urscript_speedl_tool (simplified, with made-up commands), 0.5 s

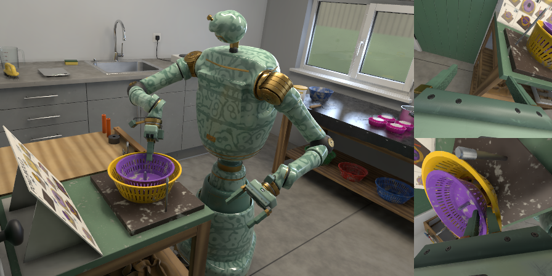R -169 573 1082, 1 85 -53, 0 53 85, 17. L 170 643 878, -76 48 -44, -56 -13 82, 110. Base. Camera 677, 4 40 92, 100 -9 0

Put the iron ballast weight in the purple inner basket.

right: speedl(in_tool([0.008, 0.008, -0.058, -0.02, 0.00, -0.01]), a=5)
right: rq_move(203)
left: speedl(in_tool([0.000, 0.000, 0.000, 0.00, 0.00, 0.00]), a=5)
left: rq_move(0)
set_base([0.000, 0.000, 0.000])
